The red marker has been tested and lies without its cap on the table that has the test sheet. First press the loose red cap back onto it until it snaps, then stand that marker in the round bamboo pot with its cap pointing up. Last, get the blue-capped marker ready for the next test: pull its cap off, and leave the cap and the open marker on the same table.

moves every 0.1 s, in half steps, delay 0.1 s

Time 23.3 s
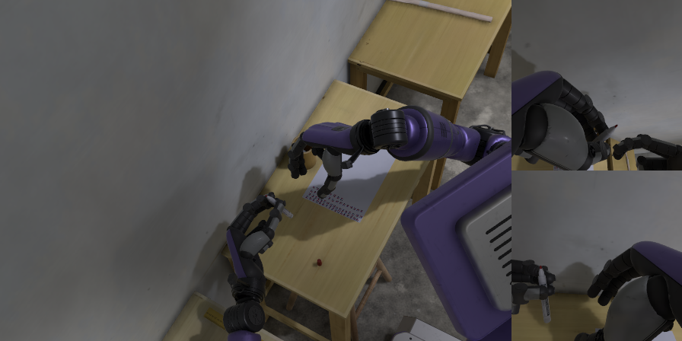C558 R491872471469592476437499577070t526530718i541627720m511626719r483571616l463568604e621885494 L465874453566487574566463434007t526430717i541397718m511397719r482424597l461427589e456877254

R488530398524462491500t500511500i500489500m500490500 L492494434506518532500
R494536395524462491500t500511500i500494500m500495500 L498498435503520533500
R502542402522466490500t500512500i500497500m500497500 L502498440504522531500
R508552408520468491500t500502499i500497499m500498499r500500499l500500499 L506500445504522531500
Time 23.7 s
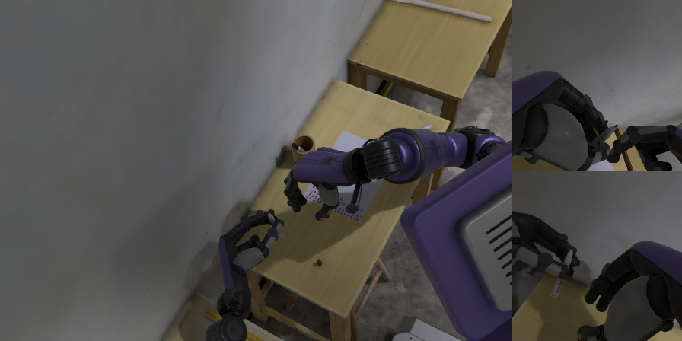C558 R489879452482597487419493558041t526544718i541612720m511612719r483571616l463568604e612883493 L464874439575502566565479427007t526430717i541397718m511397719r482424597l461427589e457879246

R513566423513474494500t500501500i500499500m500499500r500499500l501500500 L506504449504520528500
R520576442509480496500t500502500i500499500r499500500 L507502455503520525500
R524582461504488498500t500507499i500498500m500498500r500501497l500501498e549524493 L511500464502518520500
R523586474500494500500t500501500i500500499m500499500r500501500l500500501e561524496 L511502474502516515500
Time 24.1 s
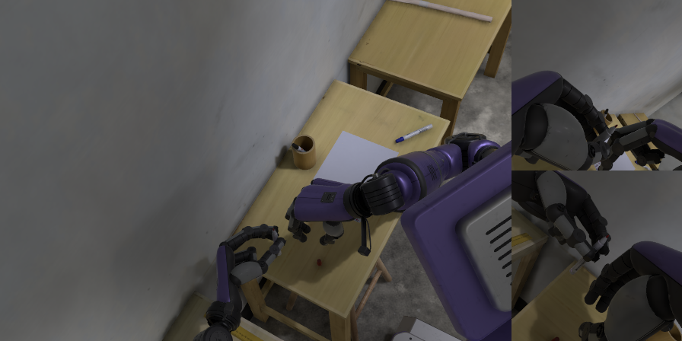C558 R491891436489599500408490539033t526550718i541610719m511610719r483570615l463568604e610886489 L464876427581519555557494418007t526430717i541397718m511397719r482424597l461427589e457878241

R518578486497496501500t499500500i500501500m500501500r500500501l500500501 L510502485501510510500
R512564491 L509500496500506504500
R507538497
R504514498500500500500
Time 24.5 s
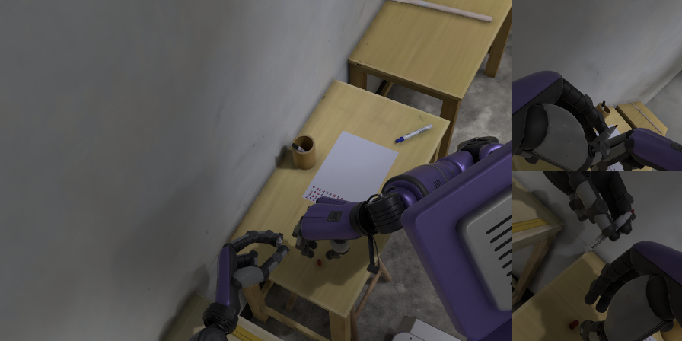C558 R495909431490600502406490534030t526554717i541610719m511610719r483571615l462568604e620890488 L467878422583528548550500413007t526430717i541397718m511397719r482424597l461427589e457877241

hold
L503500499
L503500499
hold
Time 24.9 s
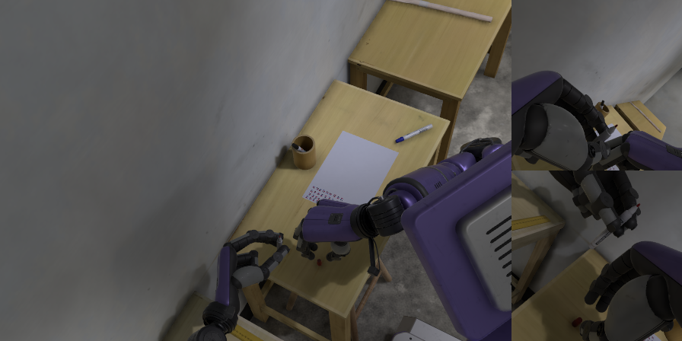C558 R495911431490600502406490534030t526554717i541610719m511610719r482571615l462568604e622891488 L467877422584528548549500413007t526430717i541397718m511397719r482424597l461427589e457877241

R498510499499500497500
R493536500497500489500
R487556502496500483500 Lt500479492r499500500
R490554501498500487500
